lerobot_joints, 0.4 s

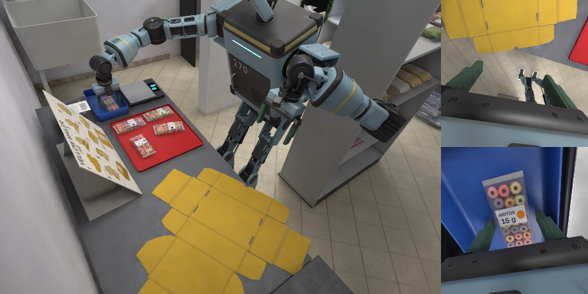R joints 96 40 -94 53 90 -76 106, 602 -406 878, 0 0 -100, -100 6 0, 75. L joints 117 81 -68 132 103 -104 53, 337 356 1156, 21 -1 -98, -1 -100 1, 110. Torso joints 475. Base. Camera 916 718 1734, -48 -50 -72, -77 63 9
{"right_j1.pos": 96.3, "right_j2.pos": 40.4, "right_j3.pos": -94.3, "right_j4.pos": 53.2, "right_j5.pos": 90.2, "right_j6.pos": -75.8, "right_j7.pos": 106.4, "right_grip.pos": 68, "left_j1.pos": 116.5, "left_j2.pos": 81.2, "left_j3.pos": -68.4, "left_j4.pos": 132.5, "left_j5.pos": 103.2, "left_j6.pos": -103.7, "left_j7.pos": 52.6, "left_grip.pos": 100, "t1.pos": 474.6, "forward.pos": 0.0, "left.pos": 0.0, "turn_left.pos": 0.0}

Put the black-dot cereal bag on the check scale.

{"right_j1.pos": 99.8, "right_j2.pos": 42.4, "right_j3.pos": -93.1, "right_j4.pos": 57.2, "right_j5.pos": 89.8, "right_j6.pos": -80.1, "right_j7.pos": 108.0, "right_grip.pos": 68, "left_j1.pos": 116.5, "left_j2.pos": 81.2, "left_j3.pos": -68.4, "left_j4.pos": 132.5, "left_j5.pos": 103.2, "left_j6.pos": -103.7, "left_j7.pos": 52.6, "left_grip.pos": 100, "t1.pos": 474.6, "forward.pos": 0.0, "left.pos": -0.1, "turn_left.pos": 0.0}
